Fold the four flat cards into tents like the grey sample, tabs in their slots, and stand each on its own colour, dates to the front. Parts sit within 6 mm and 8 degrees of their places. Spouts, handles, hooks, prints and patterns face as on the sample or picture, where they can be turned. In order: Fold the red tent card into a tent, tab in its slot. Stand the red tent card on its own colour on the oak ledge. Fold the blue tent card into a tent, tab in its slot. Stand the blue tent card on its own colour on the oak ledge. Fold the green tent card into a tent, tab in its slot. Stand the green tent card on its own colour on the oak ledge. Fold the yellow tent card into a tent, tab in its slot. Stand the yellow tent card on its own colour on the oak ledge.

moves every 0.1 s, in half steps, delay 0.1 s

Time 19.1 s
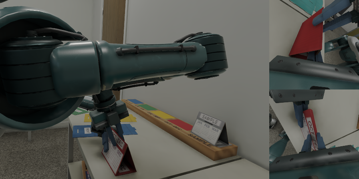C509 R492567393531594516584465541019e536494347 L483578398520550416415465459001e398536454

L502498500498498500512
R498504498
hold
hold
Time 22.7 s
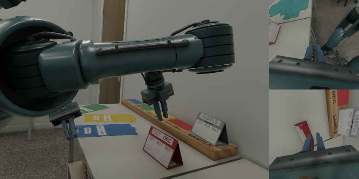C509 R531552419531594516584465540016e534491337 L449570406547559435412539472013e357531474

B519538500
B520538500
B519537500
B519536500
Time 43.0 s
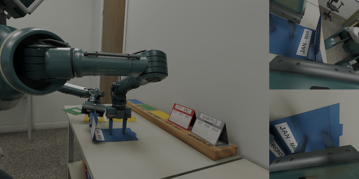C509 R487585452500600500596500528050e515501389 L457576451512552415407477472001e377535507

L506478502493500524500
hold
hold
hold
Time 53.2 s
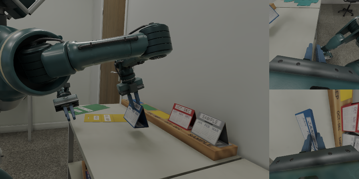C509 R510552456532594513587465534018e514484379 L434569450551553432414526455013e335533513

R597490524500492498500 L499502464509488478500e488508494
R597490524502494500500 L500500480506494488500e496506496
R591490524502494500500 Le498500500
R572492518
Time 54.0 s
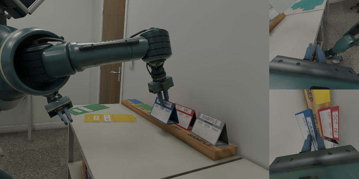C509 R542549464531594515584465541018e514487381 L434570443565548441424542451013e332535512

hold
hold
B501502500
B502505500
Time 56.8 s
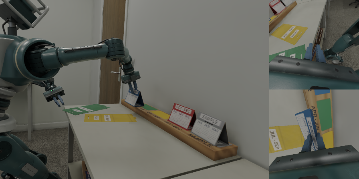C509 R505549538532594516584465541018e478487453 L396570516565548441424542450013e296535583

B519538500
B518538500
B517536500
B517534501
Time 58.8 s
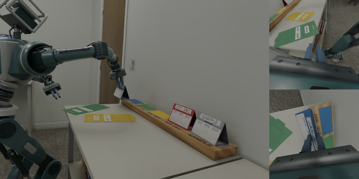C509 R482549583532594516584465541018e454487501 L373570562565548441424542450013e272535630

R547506523
R569508530
R579510534
R585510536
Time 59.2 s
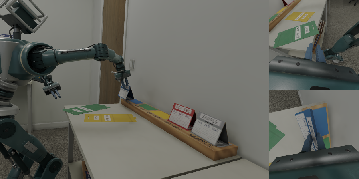C509 R493550588531594515584465541018e453489507 L373570562565548441424542450013e272535630

R583510536
R565516529
R542524519
R522528509
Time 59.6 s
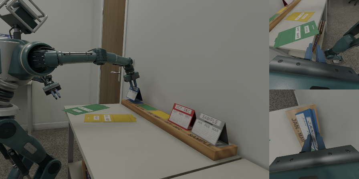C509 R507554594531594515584466541018e450495522 L373570562565548441424542450013e272535630

R508526504
R500516500
hold
hold
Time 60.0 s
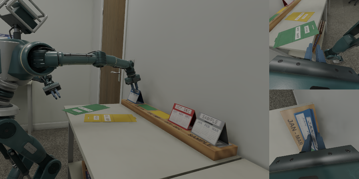C509 R509558595531594515584465541018e448499525 L373570562565548441424542450013e272535630

R502500500502500500500
hold
hold
R500502500
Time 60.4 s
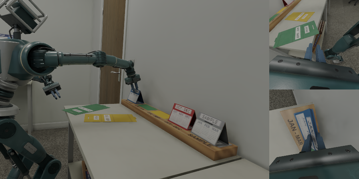C509 R509558595532594516584465541018e449498525 L373570562565548441424542450013e272535630

hold
R500502500500500500532 L500500500500500500517
hold
hold
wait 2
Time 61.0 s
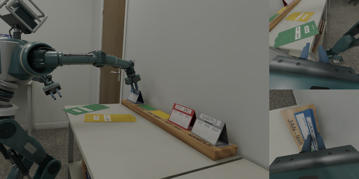C509 R509558595532594516584465541018e449498525 L373570562565548441424542450030e272535630

hold
hold
hold
hold
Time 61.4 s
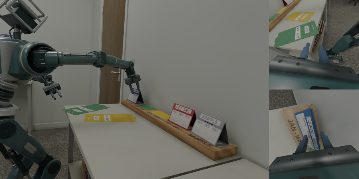C509 R509558595532594516584465541048e449499525 L373570562565548441424542450030e272535630

hold
R496488498
R488466494
R478448489
R468438485500500502500
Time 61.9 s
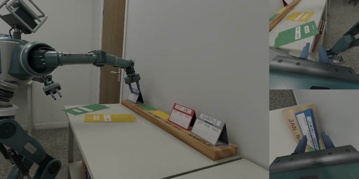C509 R508555594532594516584465541050e449497523 L373570562565548441424542450030e272535630

R449446475496500504500
R425464466494500508500
R405482460494498512500e511468436
R397494460492496512500
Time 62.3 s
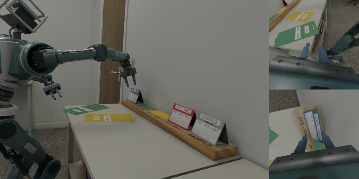C509 R498544590529595514585467542050e452489513 L373570562565548441424542450030e272535630

R393504470492494512500
R394514482492490512500
R392524496492486512500
R394532508492484510500
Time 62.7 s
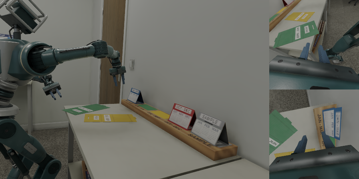C509 R476544584521597511585476547050e453485503 L373570562565548441424542450030e272535630

R396538514492482510500
R396540516492480508500
R398540516492480508500e493502538
R398538518492482508500e491504542
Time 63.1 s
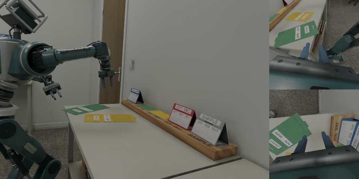C509 R454552586514599508580484558050e453487507 L373570562565548441424542450030e272535630

R398540518492482510500e489506546
R398540516494480510500
R400538516494480508500
R400538516494482508500
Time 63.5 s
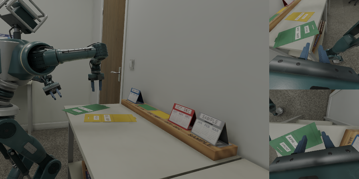C509 R433560590506600504572492569050e450488517 L373570562565548441424542450030e272535630

R408534516494484508500
R424528512494486506500
R450518507496490504500
R478508503
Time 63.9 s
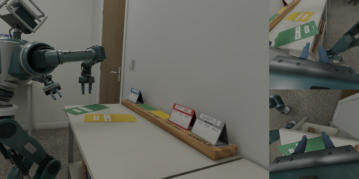C509 R414567593501600500563499578050e446491528 L373570562565548441424542450030e272535630

hold
hold
hold
B499499500
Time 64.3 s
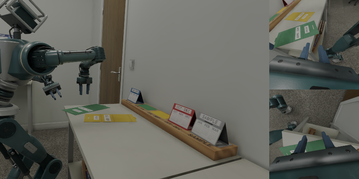C509 R411568593500600500561500579050e446492530 L373570562565548441424542450030e272535630

B497494500
B494487500
B491480500
B488475500
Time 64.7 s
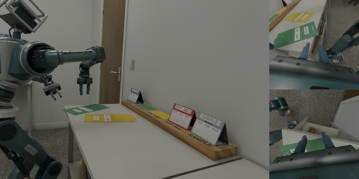C509 R412568590500600500561500579050e447492527 L375570559565548441424542450030e273535628

R500500500 B485471501
B484467501
B483464501
B483464500
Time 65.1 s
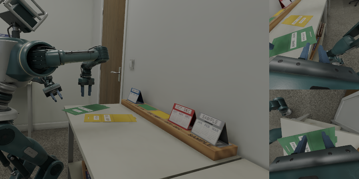C509 R419568577500600500561500579050e453492516 L381570546565548441424542450030e279535616

B483466500
B484468500
B486472500
B489477500
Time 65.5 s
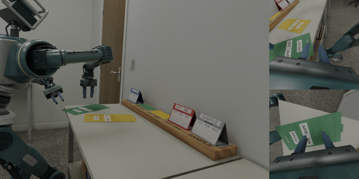C509 R426568563500600500561500579050e460492501 L389570532565548441424542450030e286535602

B492483501
B495489501
hold
hold
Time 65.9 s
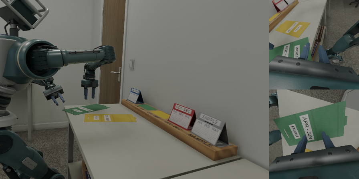C509 R429568557500600500561500579050e464492494 L392570525565548441424542450030e290535594

hold
hold
hold
R506524504 L502510504
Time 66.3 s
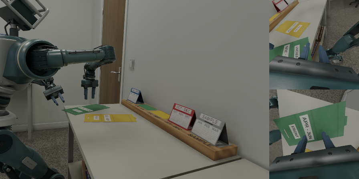C509 R429568557500600500561500579050e464492494 L392570526565548441424542450030e290535594

R510548508 L504518506
R516568510 L504514504
R516570512 L502504502
R510560508
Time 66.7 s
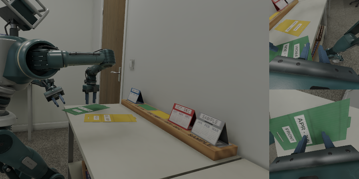C509 R432578558500600500561500579050e464497495 L392572526565548441424542450030e290535594

R502542504
R492522496
R480508490
R472508485
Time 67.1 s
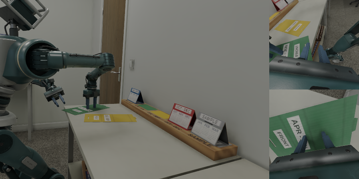C509 R432585559500600500561500579049e463502497 L393572527565548441424542450030e290535594

R472508485
R482508488
hold
hold
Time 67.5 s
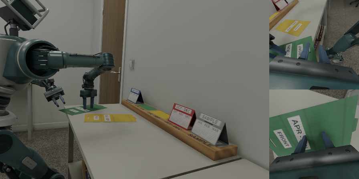C509 R427585557500600500561500579049e463501497 L392572527565548441424542450030e290535594

hold
L502520502502486500500
L502542504502470500500
L500550506500462498500
L502548510500462498500
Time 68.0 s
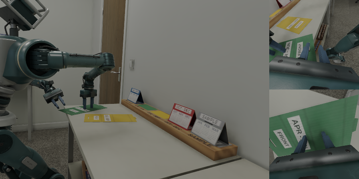C509 R427585557500600500561500579049e463501497 L393576527571548448429542443030e288540591

L510534520500470500500
L517514526500482500500
L517478524500492500500
L514450520
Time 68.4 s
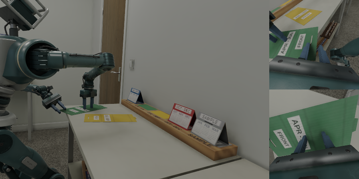C509 R427585557500600500561500579050e463501497 L395583530580548464443542429030e282551581

L523430527
L531430537
L541440551498500502500
L545466557494500506500
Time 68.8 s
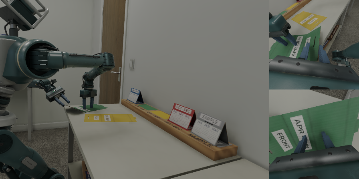C509 R427585557500600500561500579050e463501497 L399571536580548465444542429030e286547586

L539506551484500512500e535466529
L529542537476498517500e528480517
L517558524474498519500
L508552512478500515500
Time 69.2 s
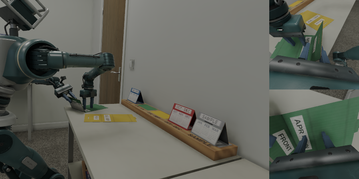C509 R427585557500600500561500579050e463501497 L407571546576551460441530425030e293540592

L502530504488500508500
L500510502496500504500
L500502500
hold
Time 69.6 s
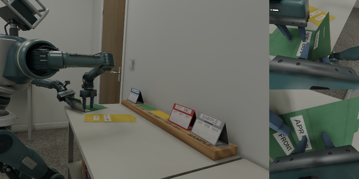C509 R427585557500600500561500579050e463501497 L408578547573552455439518423030e295541592

hold
hold
L500500500500500500470
hold
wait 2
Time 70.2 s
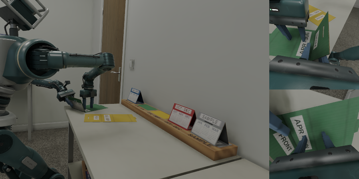C509 R427585557500600500561500579050e463501497 L408578547573552455439518423021e295541592

hold
hold
L500502500
hold
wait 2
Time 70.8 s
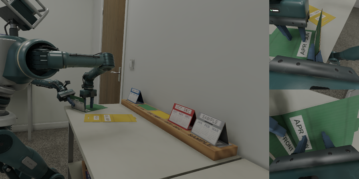C509 R427585557500600500561500579050e463501497 L408578547573552455439518423001e295541592

R500500500
R500486500
R502478500500502500500 L500504502498502502500
R506484502502508500500 L500504504496506504500
R512496504500514500500 L500504508494514508500
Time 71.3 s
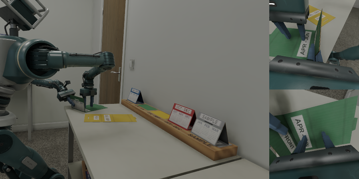C509 R427582557500600500562500579050e463500497 L408578547572552454438517423001e295541592

R516500506500520500500 L500504510492520512500
R518500506500524500500 L500502510490524514500
R518500504500526500500 L498502510490526516500
R518500506500526502500 L498502510490526516500
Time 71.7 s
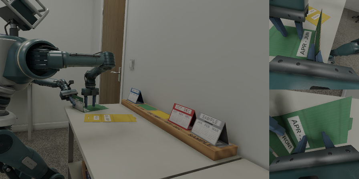C509 R431582558500600500573500568050e464500496 L408578549561553441427507432001e299540592

R518500506500524502500e502494496 L498502512490526516500
R520500506500524500500 L498500512490526516500
R520500506500524498500 L496500512490526516500
R516500506500522500500 L498498512492522514500
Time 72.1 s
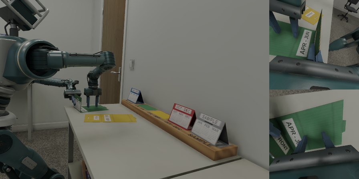C509 R435582559500600500584500554050e464500495 L407578552543553427416494446001e307541593

R512500504500518500500 L500498508494518510500
R508506504500512500500 L502492506492512512500
R506520502 L506482506489506522500
R504526502 L510474506485502530500e544476503
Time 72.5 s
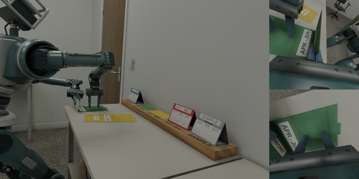C509 R437583560500600500590500544050e464500495 L407577553529552420411483457001e316540592

L512472506485500534500
L508476504487500526500
hold
L498496498496500504500
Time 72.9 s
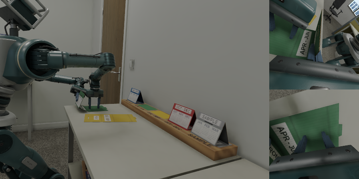C509 R437585560500600500590500544050e464501496 L410572555519549415417462459001e325535593

hold
hold
R504504502 L498502498
R514496508 L496508498
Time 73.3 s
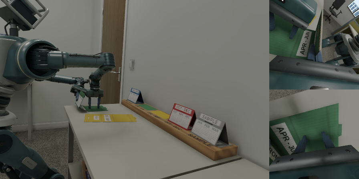C509 R437585560500600500590500544050e464501496 L410572555519549415417461459001e325535593

R528486515500498502500 L496516498
R545486523498498508500 L496522498
R557492529496500510500 L496526498500500500500
R557500527494500510500 L496522498
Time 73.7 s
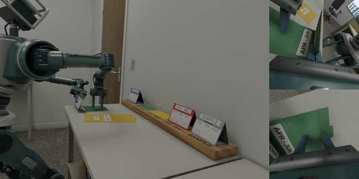C509 R444583563496600498589504545050e464502496 L409575554518549415417461460001e325536592

R549500525496500508500 L498518498
R528504515 L498510498
R510508506500500502500
R494508498
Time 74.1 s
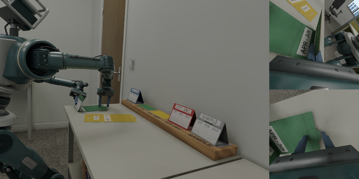C509 R452584567491600496589510544050e463505498 L408578554518549415417461460001e325538591

R488504494
R484500490502500496500
R482500490504500494500
R480504490506500488500 L502500502
